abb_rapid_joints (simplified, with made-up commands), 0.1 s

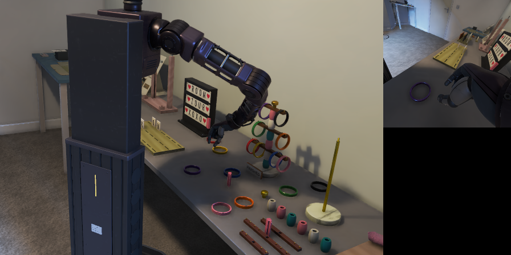R joints 21 67 -63 92 119 -47 -64, 296 -243 109, -36 20 -91, 48 88 0, 13, tips 13 21 104, 13 58 105, 5 37 62, -8 34 55, -18 32 50. Torso joints 784. Base. Camera -1134 -794 738, 85 39 -35, 44 -90 6
MoveAbsJ [20.9,67.4,-62.8,91.6,119.3,-47.0,-64.3], v10, fine, tool0;
g_MoveTo 13.3;
Set_thumb [12.8,21.4,104.1];
Set_index [12.8,57.7,105.1];
Set_middle [5.0,36.8,61.8];
Set_ring [-7.9,33.5,55.3];
Set_little [-17.5,32.4,50.2];
Set_torso [783.6];
Set_base [0.0,0.0,0.0];

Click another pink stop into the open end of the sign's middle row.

MoveAbsJ [21.2,67.8,-63.0,90.5,118.2,-54.6,-71.4], v150, fine, tool0;
Set_thumb [12.9,21.4,104.1];
Set_index [12.3,57.8,104.9];
Set_middle [4.9,37.0,62.0];
Set_ring [-8.0,33.4,55.2];
Set_little [-17.8,32.9,49.6];
Set_base [0.0,0.1,0.0];
